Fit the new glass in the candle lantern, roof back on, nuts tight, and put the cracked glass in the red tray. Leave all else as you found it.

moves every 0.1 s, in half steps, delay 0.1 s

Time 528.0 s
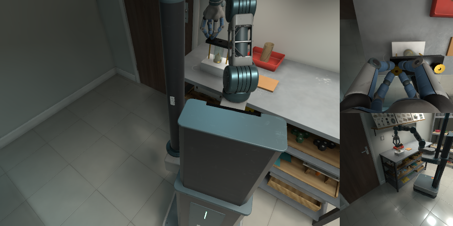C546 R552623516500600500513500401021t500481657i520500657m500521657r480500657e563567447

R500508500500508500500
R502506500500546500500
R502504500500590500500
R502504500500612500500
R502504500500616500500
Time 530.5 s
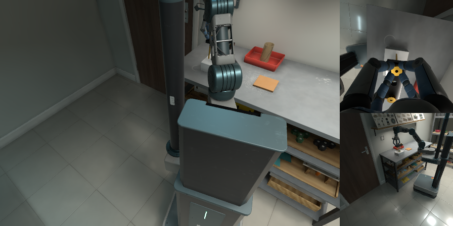C546 R551625516500600500598500520021t500481657i520500657m500521656r481500657e544569452

R502502500500618500500
R502502500500618498500
R502504500498618500500
R502504500498618500500
R502504500500616500500
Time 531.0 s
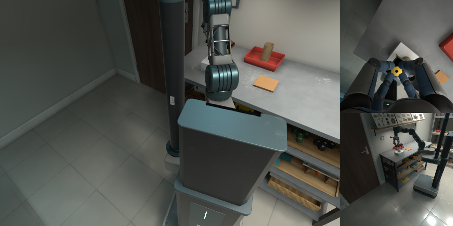C546 R551625516499600500565500424021t500481657i520500657m500520656r481500657e542569452

R502504500500616498500
R502504500498618500500
R502504500498612500500
R502504500500574500500
R502502500500532500500
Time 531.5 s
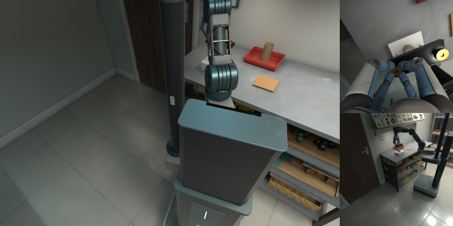C546 R552625516500600500470500404021t500481657i520500657m500521656r480500657e541569452

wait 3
Rt500508497i487500494m501487494r513500494
Rt500501500i499500500m500499500r501500500
Rt500498500i502500500m500502500r498500500
Rt500496500i504500500m500504500r496500500
Rt500492500i507500500m500507500r493500500
R500502500t500492500i507500500m500508500r493500500
